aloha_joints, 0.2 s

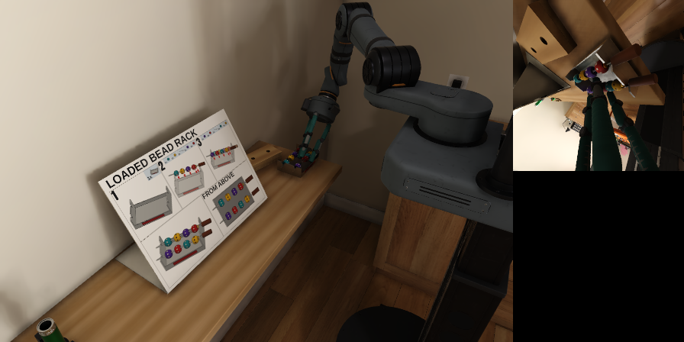R joints 7 44 73 87 11 71 -95, 467 -121 44, 0 70 -72, -1 -72 -70, 35. Torso joints 888. Base. Camera 17 854 724, 45 -68 -57, -84 -54 -2
[0.120, 0.771, 1.281, 1.517, 0.190, 1.239, -1.657, 0.28, 0.888, 0.000, 0.000, 0.000]

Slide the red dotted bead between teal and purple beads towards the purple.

[0.122, 0.770, 1.284, 1.512, 0.191, 1.238, -1.656, 0.28, 0.888, 0.000, 0.000, 0.000]
